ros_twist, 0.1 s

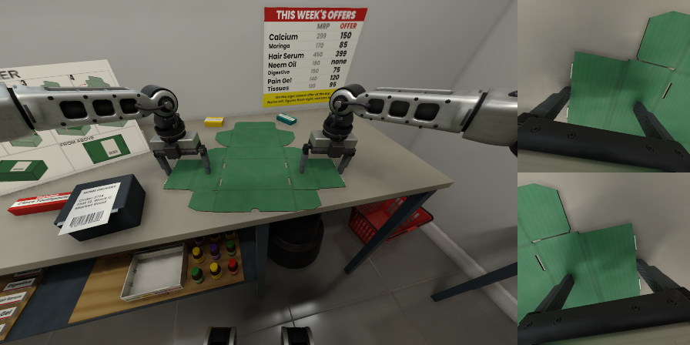R 526 -192 15, 0 4 -100, 2 -100 -4, 110. L 519 217 15, 0 -4 -100, 2 -100 4, 110. Base. Head 0 42. Camera 124 0 364, 74 0 -67, 0 -100 0

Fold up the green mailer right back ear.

right_twist: {linear: {x: -0.006, y: 0.009, z: 0.048}, angular: {x: 0.00, y: 0.00, z: 0.00}}
right_gripper: {position: 0.110}
left_twist: {linear: {x: 0.007, y: -0.008, z: 0.050}, angular: {x: 0.00, y: 0.00, z: 0.00}}
left_gripper: {position: 0.110}
cmd_vel: {linear: {x: 0.000, y: 0.000}, angular: {z: 0.00}}
head: {pan: 0.00, tilt: 0.00}
